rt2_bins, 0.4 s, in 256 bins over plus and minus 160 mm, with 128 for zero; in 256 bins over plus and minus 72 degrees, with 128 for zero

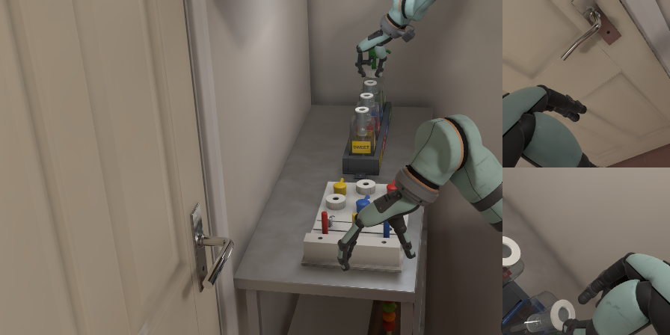R 369 -566 171, -2 -8 -100, 97 -26 0, 12, tips 13 23 104, 13 56 105, 5 37 62. L 491 291 191, 0 1 -100, -100 -9 0, 81, tips 13 10 103, 18 -89 104, 3 -89 105. Base. Camera 649 1265 828, 2 -90 -44, -100 2 -7

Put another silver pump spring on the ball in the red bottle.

0 128 188 135 128 128 128 216 128 128 128 128 128 128 128 128 128 128 128 128 128 128 128 0 128 128 128 128 128 128 128 128 128 128 128 128
